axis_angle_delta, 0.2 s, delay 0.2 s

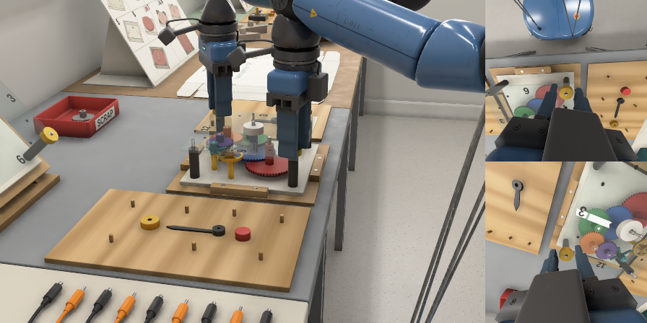R 512 -108 82, 0 0 -100, -51 86 0, 35. L 354 52 83, 0 0 -100, 24 97 0, 35. Base. Camera 231 913 440, 21 -89 -40, -97 -22 -1

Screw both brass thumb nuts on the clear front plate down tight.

right position: 0.0 0.0 0.0; rotation: 0.00 0.00 1.00 49.3
left position: 0.0 0.0 0.1; rotation: 0.00 0.00 1.00 49.1
base: 0.0 0.0 0.0
